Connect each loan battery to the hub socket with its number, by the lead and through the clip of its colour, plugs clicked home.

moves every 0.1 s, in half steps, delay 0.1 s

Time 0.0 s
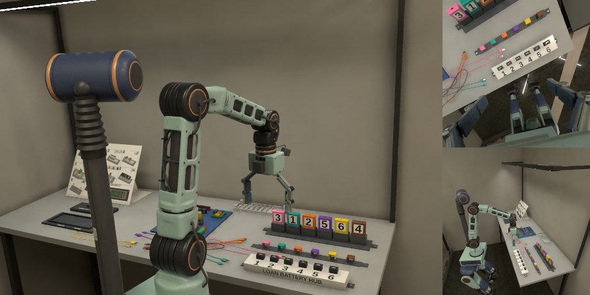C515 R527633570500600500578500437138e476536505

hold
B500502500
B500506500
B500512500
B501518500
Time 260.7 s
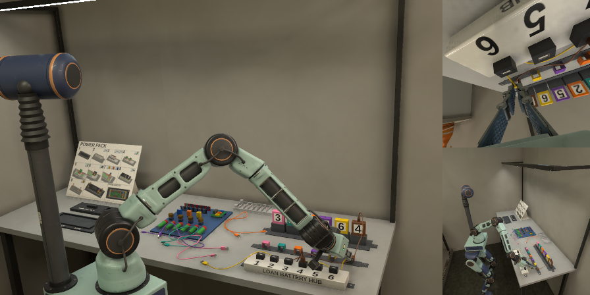C515 R591681578549562561422500563009e493579548

hold
hold
hold
hold
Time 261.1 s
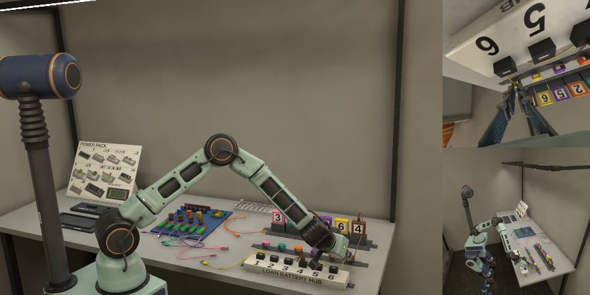C515 R591681578549562561422500563009e493579548

hold
hold
hold
hold
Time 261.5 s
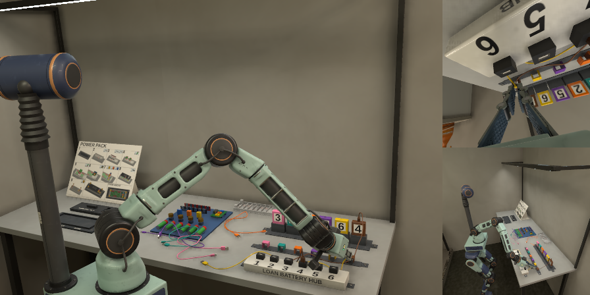C515 R591681578549562561422500563009e493579548

hold
hold
hold
hold
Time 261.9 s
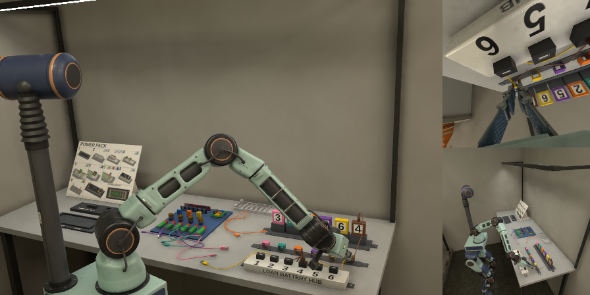C515 R591681578549562561422500563009e493579548

hold
hold
hold
hold
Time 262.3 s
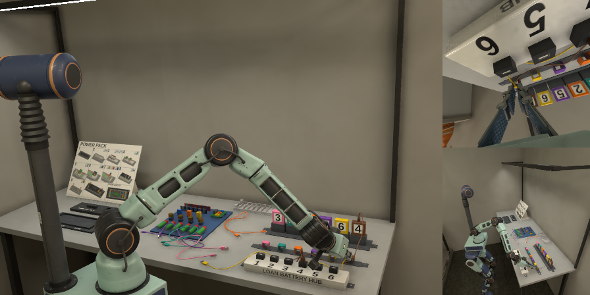C515 R591681578549562561422500563009e493579548

hold
hold
hold
hold
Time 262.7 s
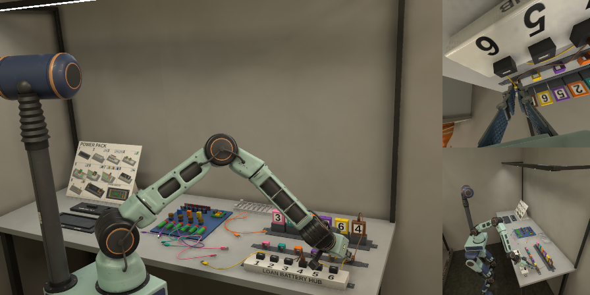C515 R591681578549562561422500563009e493579548

hold
hold
hold
hold
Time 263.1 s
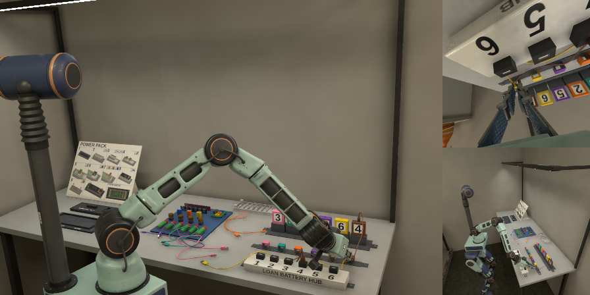C515 R591681578549562561422500563009e493579548

hold
hold
hold
hold
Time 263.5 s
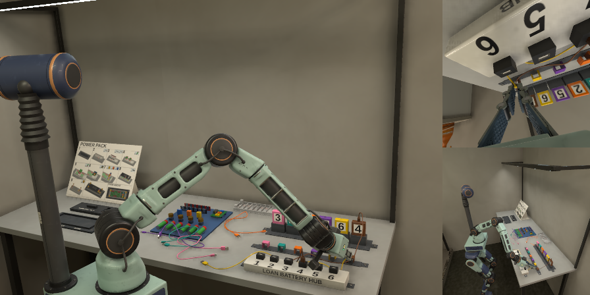C515 R591681578549562561422500563009e493579548

hold
hold
hold
hold
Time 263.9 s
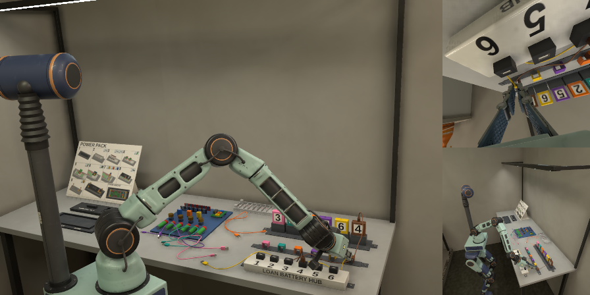C515 R591681578549562561422500563009e493579548

hold
hold
hold
hold
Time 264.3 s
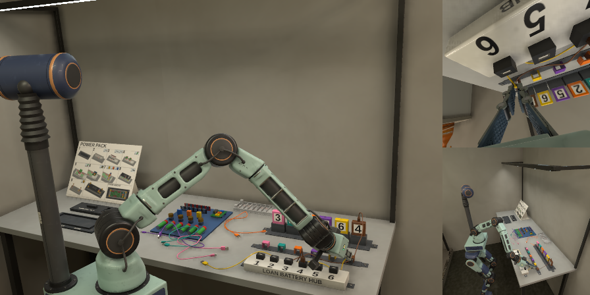C515 R591681578549562561422500563009e493579548

hold
hold
hold
hold
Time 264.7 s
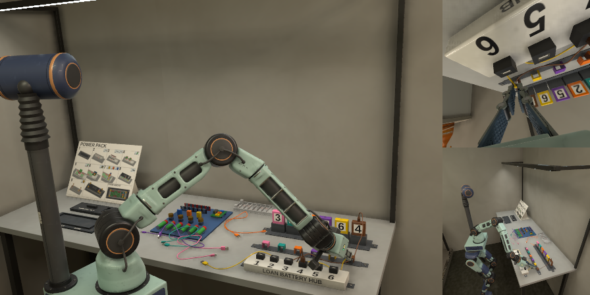C515 R591681578549562561422500563009e493579548

hold
hold
hold
hold
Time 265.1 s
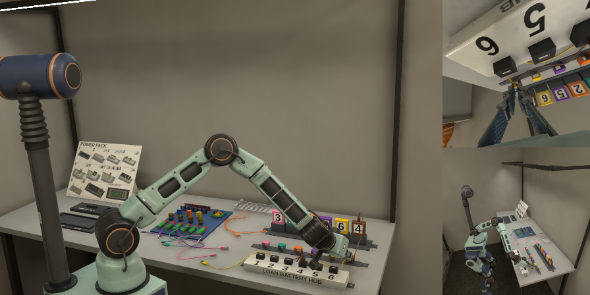C515 R591681578549562561422500563009e493579548

hold
hold
R504500511500494500500
R509500526501486498500
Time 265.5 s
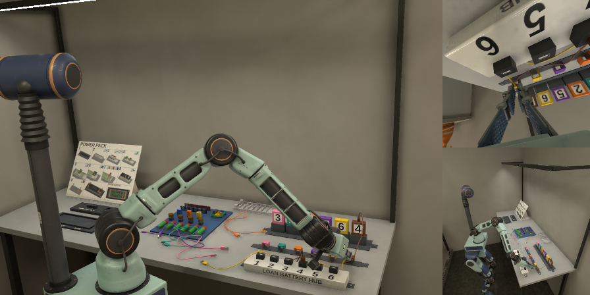C515 R591681578549562561422500563009e494579548

R511500545500478497500
R509502556500472497500
R505502549500474500500
R502504537500480500500
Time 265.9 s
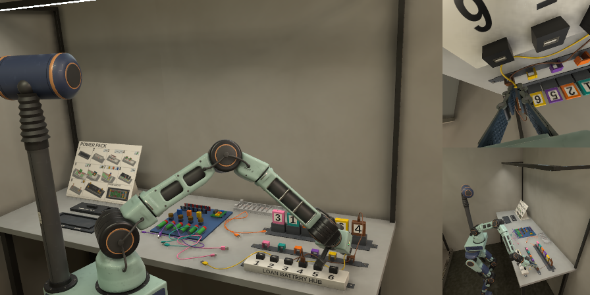C515 R593682589538562569412501548009e497587549

R502512534500482500500
R505526537500482500500
R509532535501484498500
R508530533501482498500
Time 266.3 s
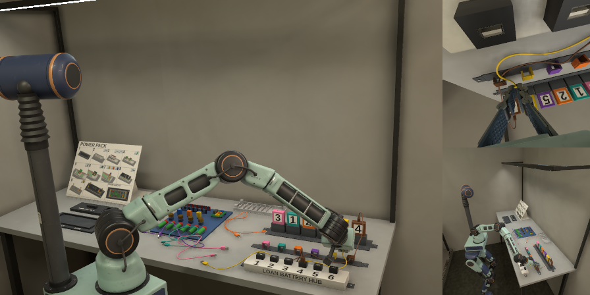C515 R594685596527563573406501535009e501597549

R505518537501478498500
R501508538500476500500
R492502536500472500500
R484500536501468498500
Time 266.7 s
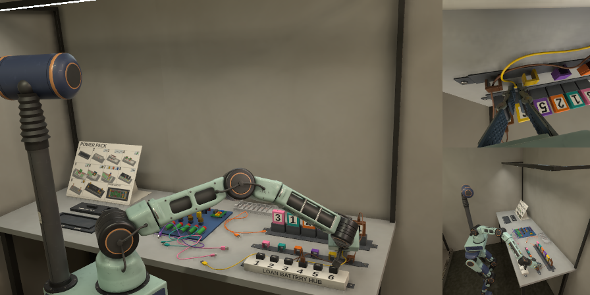C515 R595689605514563577402501518009e505610548

R471500539503466500500
R460500539502466501500
R453500536500470500500
R450500530500476500500
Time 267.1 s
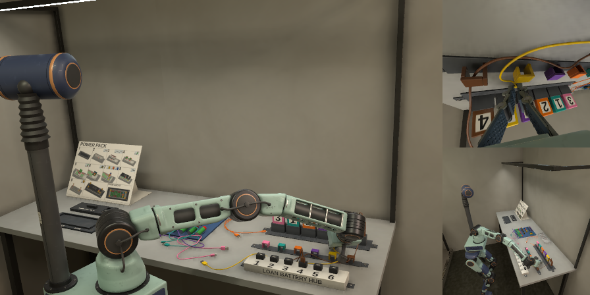C515 R588689613494563578400501492009e507624546

R447498528500482500500
R452496524500486500500
R471480515500494500500
R499464502500504500500
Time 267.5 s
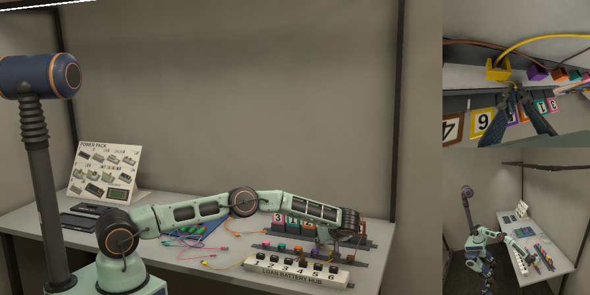C515 R577688619485563577402501480009e505616552

R525452487500508500500
R538452478500508500500
R544464474502510501500
R538478478502510501500
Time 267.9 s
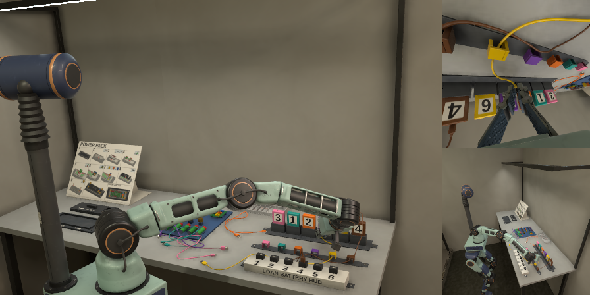C515 R583678616490563577401501486009e506615548

R523490486
hold
hold
hold
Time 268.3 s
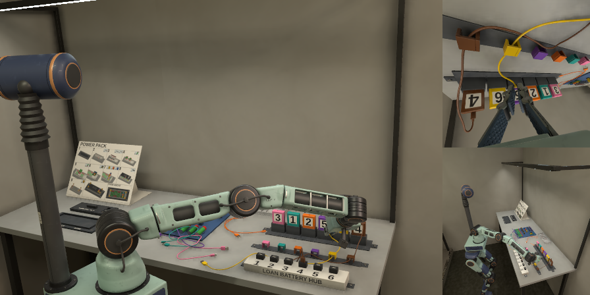C515 R587676613492562578401501489009e507617545

hold
hold
hold
hold
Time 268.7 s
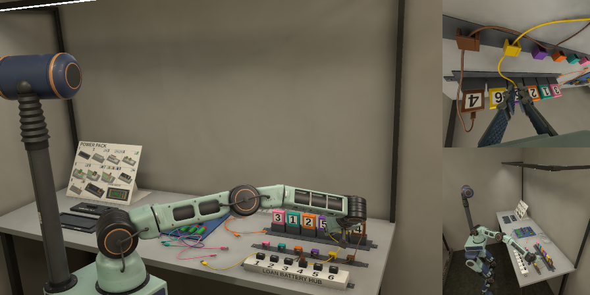C515 R587676613492562578401501489009e507617545

hold
hold
hold
hold
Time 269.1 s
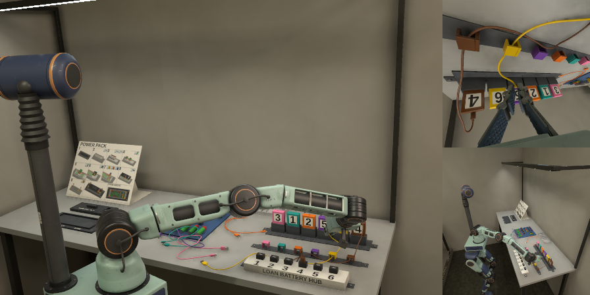C515 R587676613492562578401501489009e507617545

hold
hold
hold
hold
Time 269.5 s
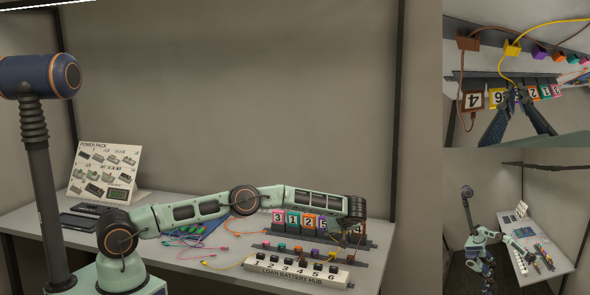C515 R587676613492562578401501489009e507617545

hold
hold
hold
hold
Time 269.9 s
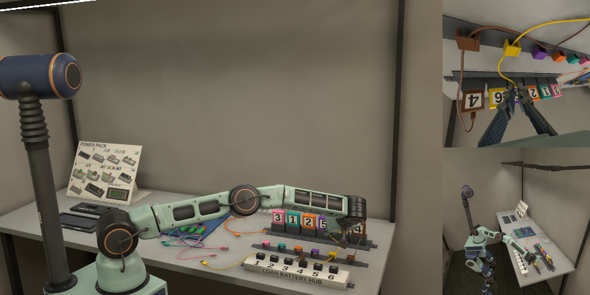C515 R587676613492562578401501489009e507617545

hold
hold
hold
hold
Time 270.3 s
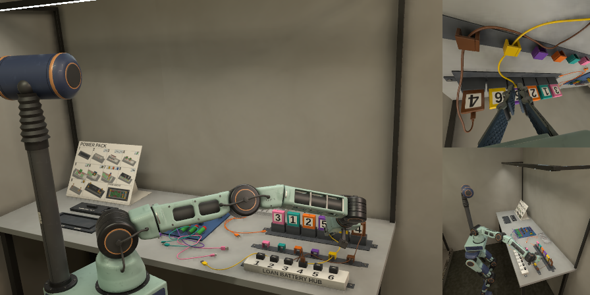C515 R587676613492562578401501489009e507617545

hold
hold
hold
hold
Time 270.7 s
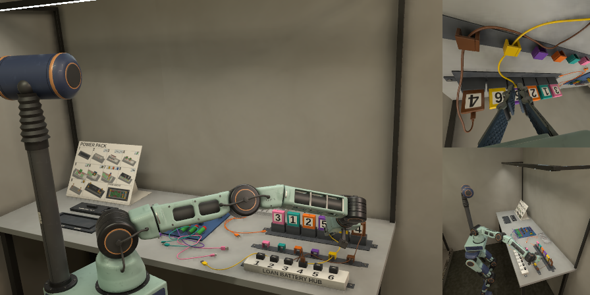C515 R587676613492562578401501489009e507617545

hold
hold
hold
hold
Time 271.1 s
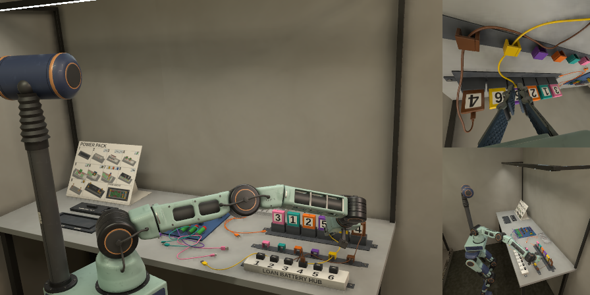C515 R587676613492562578401501489009e507617545

hold
hold
hold
hold
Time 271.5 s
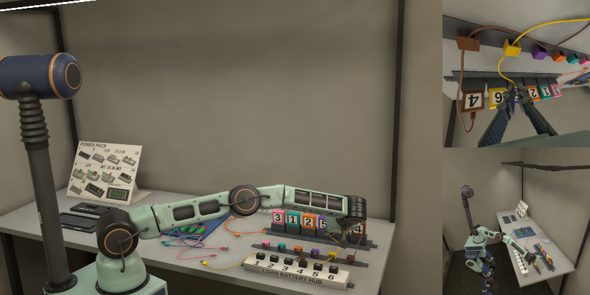C515 R587676613492562578401501489009e507617545

hold
hold
hold
hold
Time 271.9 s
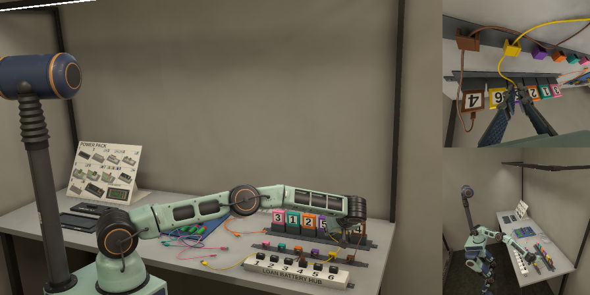C515 R587676613492562578401501489009e507617545

hold
hold
hold
hold
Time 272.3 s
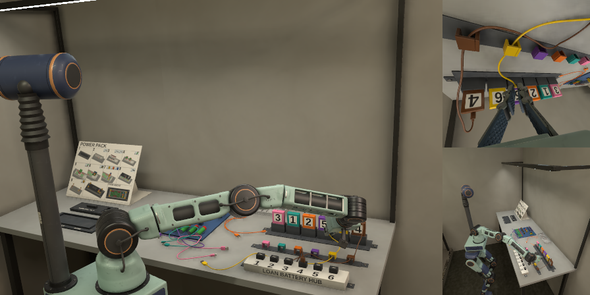C515 R587676613492562578401501489009e507617545

hold
hold
hold
hold
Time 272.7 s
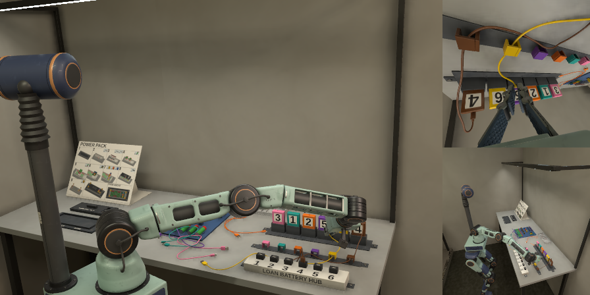C515 R587676613492562578401501489009e507617545

hold
hold
hold
hold
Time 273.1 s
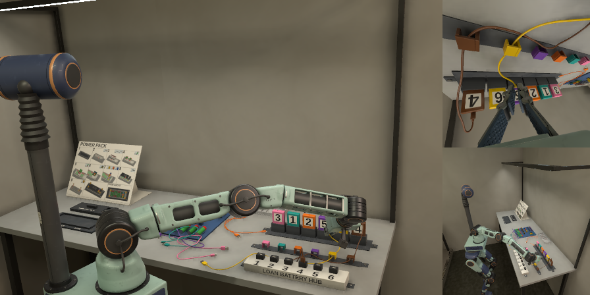C515 R587676613492562578401501489009e507617545

hold
hold
hold
hold
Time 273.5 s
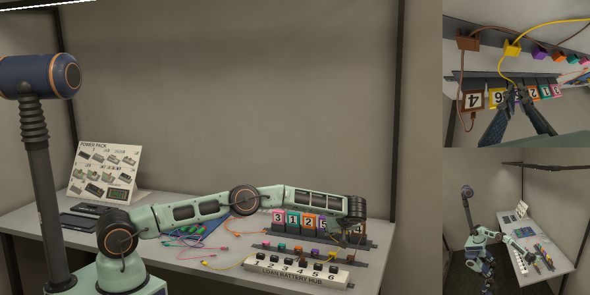C515 R587676613492562578401501489009e507617545

hold
hold
hold
hold
